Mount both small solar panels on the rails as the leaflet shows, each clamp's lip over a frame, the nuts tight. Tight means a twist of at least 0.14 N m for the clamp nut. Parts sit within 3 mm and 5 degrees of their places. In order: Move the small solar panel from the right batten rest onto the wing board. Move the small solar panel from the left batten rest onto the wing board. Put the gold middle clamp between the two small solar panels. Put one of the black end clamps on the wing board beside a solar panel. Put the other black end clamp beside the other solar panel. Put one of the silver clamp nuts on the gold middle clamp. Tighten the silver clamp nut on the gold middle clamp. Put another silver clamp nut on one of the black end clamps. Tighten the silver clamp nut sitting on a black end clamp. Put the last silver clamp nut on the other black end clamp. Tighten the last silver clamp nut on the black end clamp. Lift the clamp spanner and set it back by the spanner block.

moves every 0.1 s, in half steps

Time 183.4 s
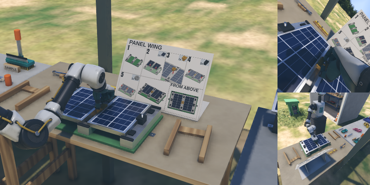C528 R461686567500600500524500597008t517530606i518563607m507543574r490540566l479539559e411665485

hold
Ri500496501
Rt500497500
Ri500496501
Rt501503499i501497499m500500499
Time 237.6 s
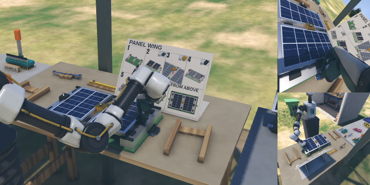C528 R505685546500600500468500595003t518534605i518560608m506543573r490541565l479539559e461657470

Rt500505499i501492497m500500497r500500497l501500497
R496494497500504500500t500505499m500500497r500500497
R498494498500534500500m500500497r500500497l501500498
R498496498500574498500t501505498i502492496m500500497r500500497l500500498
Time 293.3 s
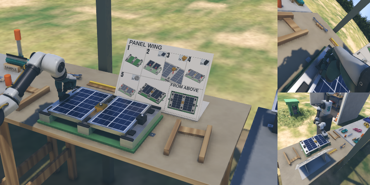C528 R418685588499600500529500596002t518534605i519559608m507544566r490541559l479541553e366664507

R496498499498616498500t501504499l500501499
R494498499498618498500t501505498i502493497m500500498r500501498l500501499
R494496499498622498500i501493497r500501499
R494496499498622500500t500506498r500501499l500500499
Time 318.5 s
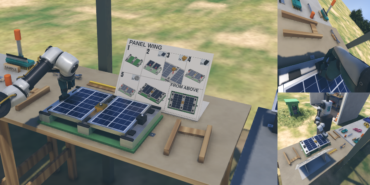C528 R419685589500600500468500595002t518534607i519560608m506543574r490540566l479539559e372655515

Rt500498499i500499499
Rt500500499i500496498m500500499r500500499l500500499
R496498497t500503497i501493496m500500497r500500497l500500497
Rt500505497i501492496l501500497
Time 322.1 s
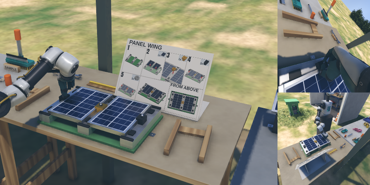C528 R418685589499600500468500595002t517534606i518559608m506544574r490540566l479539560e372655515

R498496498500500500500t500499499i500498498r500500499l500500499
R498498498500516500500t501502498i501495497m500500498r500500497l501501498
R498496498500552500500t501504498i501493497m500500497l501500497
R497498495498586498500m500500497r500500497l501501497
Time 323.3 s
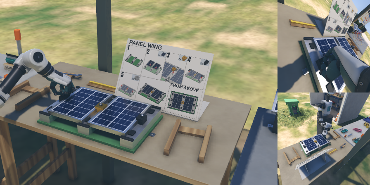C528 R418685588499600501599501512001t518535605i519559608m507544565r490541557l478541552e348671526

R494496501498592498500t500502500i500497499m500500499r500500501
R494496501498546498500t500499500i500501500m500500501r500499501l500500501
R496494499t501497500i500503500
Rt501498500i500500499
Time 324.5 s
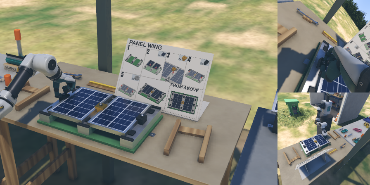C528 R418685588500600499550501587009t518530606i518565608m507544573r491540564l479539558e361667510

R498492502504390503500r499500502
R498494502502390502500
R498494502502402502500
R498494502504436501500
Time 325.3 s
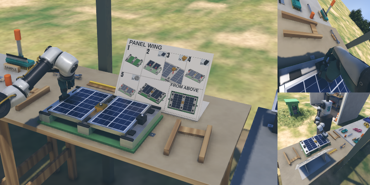C528 R418685588500600500469500595009t518530606i518565608m507544574r490540566l478539559e372655514

hold
hold
R496500499500492500500
R496506499500480500500
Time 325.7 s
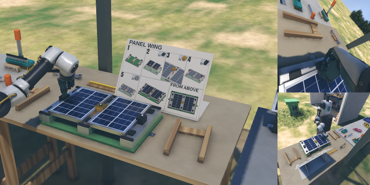C528 R418685589500600500465500594009t518530606i518565608m507544574r490540566l478539559e372655515

R496510499500478500500
R496508501t500501501i500498500
Rt500504501i500495501
hold
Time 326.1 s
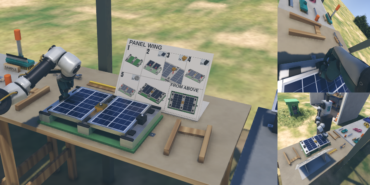C528 R418686589500600501458499591006t518532606i518562608m507544574r490540566l478539559e372653518

R498506498i500495500
Rt500498500i500495500
R498504498
Rt500502499i500497499
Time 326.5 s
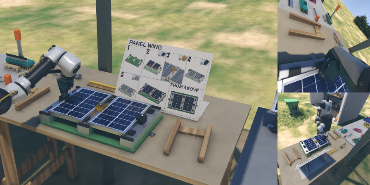C528 R418686589500600501458499591004t518532606i518558607m507544574r490540566l478539559e372653518

R499504496t501510496i502492496m500500497r500500497l501501498
Rt502517492i503487492
R499504496498522500500t502517491i503485491m500500497r500500497l501501497
R499504496498554500500t502518491i503483490m500500497r500500497
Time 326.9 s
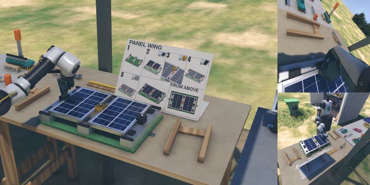C528 R418686589500600500466500594002t518534606i519558607m507544571r490540563l479540556e372654517

R499504496498578500500m500500497l500500498
R497504495498586500500m500500497r500500497l500500498
R497506495498590500500m500500497l500500498
R496506497500590500500m500500497r500501497l500501498
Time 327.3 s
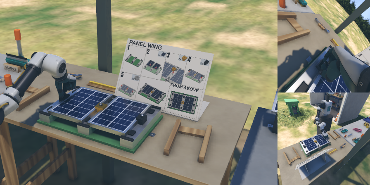C528 R418685589499600500515500599002t517534606i519558608m507544567r490540560l479540554e367663508

R496506497500590500500
R496506497498588500500m500500497r500501498l500501498
R496504497498588500500
R496504497498564500500m500501498r500501498l500501498
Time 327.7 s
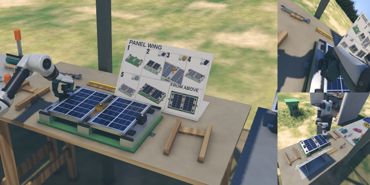C528 R418685589499600501567500574002t514534606i520558608m507544564r490541558l478541552e357670513

R499504496498532500500
hold
Rt507518489r500502499
hold
R498496500500500500500t505511494i501489494r500501500
Rt501502499i500498499r500499500
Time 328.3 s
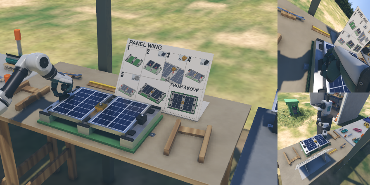C528 R418685589500600501576500564002t514534606i520558608m507545563r490543556l478542551e355671516

Rt499498500i500502500
Rt499496501i500504500r500499500
Rt499495500i500505500
Ri500504500
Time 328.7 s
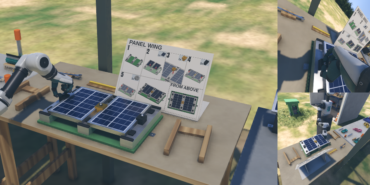C528 R418685589499600501576500564007t514531607i520561608m507545563r490542556l478542551e355671516

Rt500497500
Rt500499500
R496494497t500501500
R499492496500502500500t500501500
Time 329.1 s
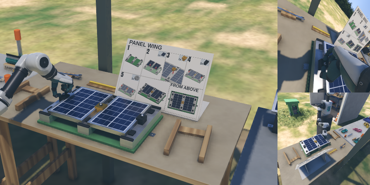C528 R418685589499600501577500564010t514529607i520563607m507545563r490542556l478542551e355671516

R499490494498502500500t502501500i499501500m500499505r500499504l500499501
R499490496t503500500m500499506l501498505
Ri498501500m500500506r500499507l500498504
Rt502500500m500500506l501499506
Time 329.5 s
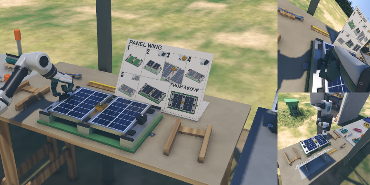C528 R418684588499600500577501564010t516529607i518564607m507544569r490540562l478540555e355671516

Rm500500505r500500504
Rl501499504
Rm500500502r500500502l500500502
Rl500500501
hold
R498496500500498500500
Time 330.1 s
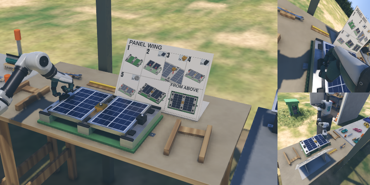C528 R418684588499600500577501564010t517529607i518564607m507544574r490541566l479539559e355671516

R498496500500468500500
R498496500502430500500
R500496498502404500500
R500496500502398500500
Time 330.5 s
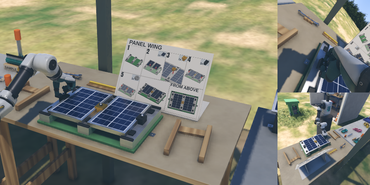C528 R418685588499600499548501588010t517529607i518564607m507544574r490541566l479539559e362667509

R498494502502426500500
R496494501502464500500
hold
R496496499502498500500
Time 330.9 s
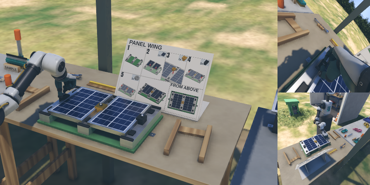C528 R418684589500600500517500599010t517529607i518564607m507544574r490541566l479539559e367663508

R498496498
hold
hold
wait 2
R496502499
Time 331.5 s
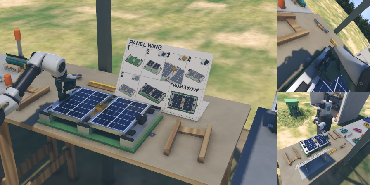C528 R418684589499600500516500599010t517529607i518564607m507544574r490541566l479539559e367662507

R496510497498500500500
R497512495
R496508497t500503500i500497500
Rt500505500i500496501
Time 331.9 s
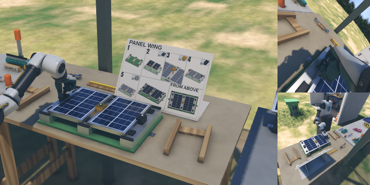C528 R418686588500600500516500599009t517530606i518564607m507544574r490541566l479539559e367663507

R498506498
Ri500496501
Ri500496501
Rt500496500i500496501
Rt500499500i500499500
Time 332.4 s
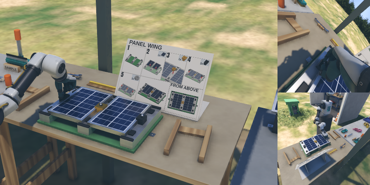C528 R418686589500600500516500599004t517532606i518559607m507544574r490541566l479539559e367663508

R497504495498502500500t501507497i501494497m500500498r500500498l500500499
R497504495t502515493i503488493m500500497r500500497l500500497
Rt502517491i503485491m500500497l501500497
Rm500500497r500500497
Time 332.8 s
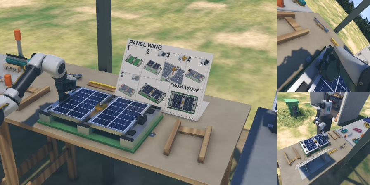C528 R418686589500600500517500599001t517535605i522558607m507544571r490540563l479539557e367663507

R497504495498512500500i499484491m500500497r500500497l501501498
R503504494498528500500t503516491m500500497l500500498
R507506493498540500500m500500497r500500497l500500498
R509506491498542500500m500500497l500500498
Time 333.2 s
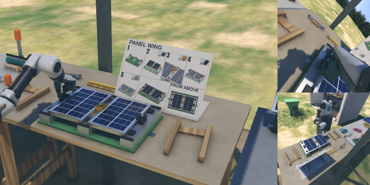C528 R418686589499600500531500595001t516535606i519559607m507544568r491540560l479540555e365665507

R510506487498544500500m500500497r499501497l500501498
R512506486498544500500
R510506485498544500500t504517490m500501498l500501498
R509506483496540499500
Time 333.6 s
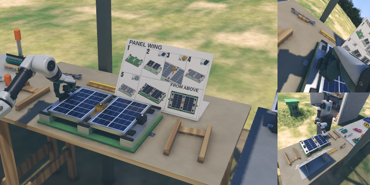C528 R419686588499600501559499581002t519534606i518559607m507544564r490541557l478541552e361668509

R504506486496530499500m500501498r500501499l500501499
hold
hold
hold
R499506494t500510495i502490495
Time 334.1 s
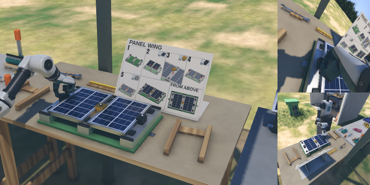C528 R419686588500600501566500575002t520535606i518559607m507545563r490542556l478542551e359669510

R497506495t500502499i500498499
R496506497t500498500i500502500
R496504497t500496501i499504500
R496496497t500495501i499504501
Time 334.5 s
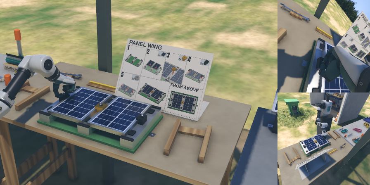C528 R419686587500600500566500575003t520534605i518559606m507545563r490542556l478542551e359669511

R496488497t500496501
Rt500497501i499503501
R498490500t500499500m500499502r500499501l500499501
Rt499500500i500501500m500499506r500499504l500500503
